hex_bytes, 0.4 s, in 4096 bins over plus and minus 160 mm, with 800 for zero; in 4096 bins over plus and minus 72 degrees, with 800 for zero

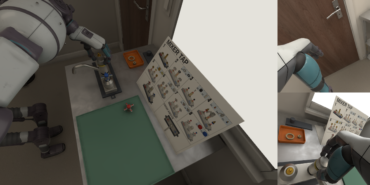R -184 471 481, -1 100 -1, 98 1 -22, 42, tips 22 26 153, 33 89 154, 9 89 155. L -435 414 995, 0 100 0, -91 0 -41, 119, tips 22 14 152, 30 -130 154, 6 -130 154. Base. Camera 618, 2 85 52, 100 -2 0

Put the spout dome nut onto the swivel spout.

8008017F27F77F9337A6F7FD80E8008007F180F800800800800800800800800800000800800800800800800800800800800800800
